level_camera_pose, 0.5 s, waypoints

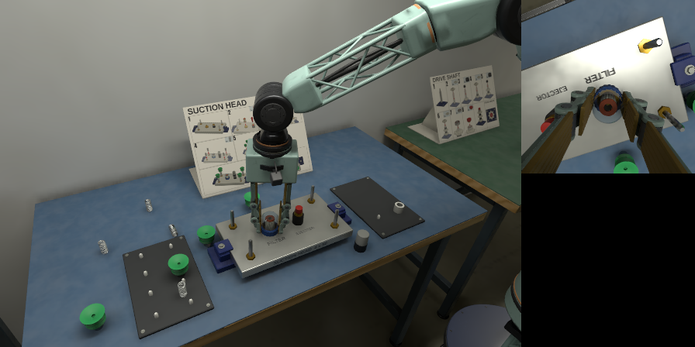R 30 630 671, 0 100 0, -100 0 3, 45. Base. Camera 707, 0 57 82, 100 -1 0
R507658418500600500400500503045 B500500500

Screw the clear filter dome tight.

R507657418500600500434500575036 B501500500
